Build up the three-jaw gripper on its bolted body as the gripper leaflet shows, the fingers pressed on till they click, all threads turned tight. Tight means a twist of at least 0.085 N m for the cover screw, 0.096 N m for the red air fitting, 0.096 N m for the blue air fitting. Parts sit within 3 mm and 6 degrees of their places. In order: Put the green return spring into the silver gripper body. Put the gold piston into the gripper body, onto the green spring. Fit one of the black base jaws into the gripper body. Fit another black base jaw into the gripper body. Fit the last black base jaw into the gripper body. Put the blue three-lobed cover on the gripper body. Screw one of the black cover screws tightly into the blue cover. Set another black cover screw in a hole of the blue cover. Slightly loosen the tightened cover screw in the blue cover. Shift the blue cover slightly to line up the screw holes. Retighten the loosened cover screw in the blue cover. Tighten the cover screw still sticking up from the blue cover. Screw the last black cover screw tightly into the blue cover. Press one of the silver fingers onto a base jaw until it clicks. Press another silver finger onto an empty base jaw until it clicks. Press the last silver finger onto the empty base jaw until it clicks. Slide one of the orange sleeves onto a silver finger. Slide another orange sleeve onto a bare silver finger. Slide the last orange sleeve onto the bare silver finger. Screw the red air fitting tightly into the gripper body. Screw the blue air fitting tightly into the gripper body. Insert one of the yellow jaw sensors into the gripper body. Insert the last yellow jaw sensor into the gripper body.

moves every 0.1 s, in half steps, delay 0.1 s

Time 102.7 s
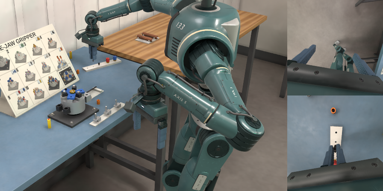C529 R438718746500600500419500558009e508639738 L507677511501600500441500581110e571654487

R500422409500464500500
R501434394501458498500
R502448384499452497500
R502460378498450499500e481482487
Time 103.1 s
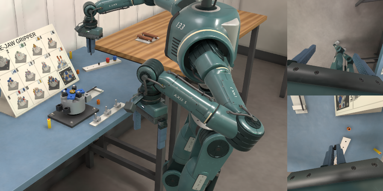C529 R438701722500600500404500528009e510632740 L507677511501600500441500581110e571654487

R501474374498448499500e467484478
R502488372499448497500e461488472
R502496372499448497500
R502498372498448499500
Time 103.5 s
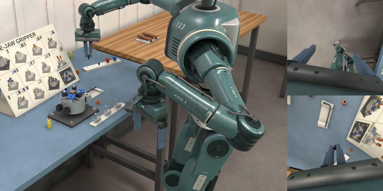C529 R439697695501600500401501489009e502629734 L507677511501600500441500581110e572654487

R502500372500448500500
R502500372500448500500
R502502372498448499500e441496431
R504502372498448499500
